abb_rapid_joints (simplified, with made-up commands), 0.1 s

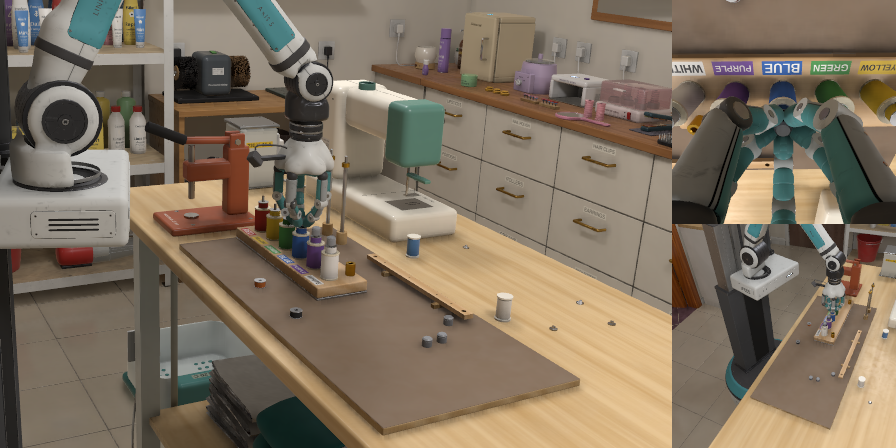R joints -14 16 124 2 40 -41, 472 105 913, 0 2 -100, 60 80 1, 10, tips 0 -14 146, 12 -4 146, 7 10 146, -8 10 146, -13 -5 146. Torso joints 653. Camera 179 -1447 1410, 21 93 -31, 98 -21 5
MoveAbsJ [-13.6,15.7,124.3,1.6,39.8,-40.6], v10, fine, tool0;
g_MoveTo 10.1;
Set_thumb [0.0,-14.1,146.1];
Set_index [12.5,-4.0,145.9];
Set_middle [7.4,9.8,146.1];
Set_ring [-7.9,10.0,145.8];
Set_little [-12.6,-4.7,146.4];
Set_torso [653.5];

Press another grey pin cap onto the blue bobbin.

MoveAbsJ [-13.6,16.3,124.4,1.6,39.1,-40.6], v30, fine, tool0;
g_MoveTo 0.0;
Set_thumb [0.0,-3.3,139.9];
Set_index [-1.1,0.1,138.1];
Set_middle [0.4,-2.8,138.1];
Set_ring [-1.4,-1.4,138.7];
Set_little [3.3,-0.9,137.2];
